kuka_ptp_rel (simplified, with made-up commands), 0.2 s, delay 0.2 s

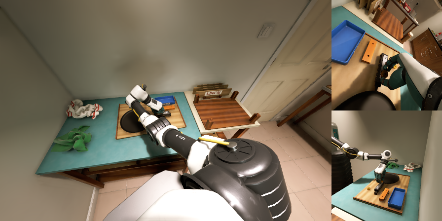R joints 48 2 41 -29 -110 123, 528 -346 875, 0 0 -100, -63 -77 0, 26, tips 15 26 124, 24 68 125, 6 68 125, -10 40 66, -21 39 59. Torso joints 391. Base. Head -38 47. Camera 63 -53 1493, 53 -42 -74, -62 -79 1

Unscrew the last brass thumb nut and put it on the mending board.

PTP_REL {A1 -0.05, A2 0.04, A3 0.10, A4 0.03, A5 -0.02, A6 -0.05}
GRIP(3.7)
SET_thumb({thumb_x 0.0, thumb_y 1.6, thumb_z -0.6})
SET_index({index_x -0.1, index_y -0.9, index_z -0.5})
SET_ring({ring_x 0.0, ring_y 0.0, ring_z -1.7})
SET_little({little_x 0.5, little_y 0.5, little_z -1.4})
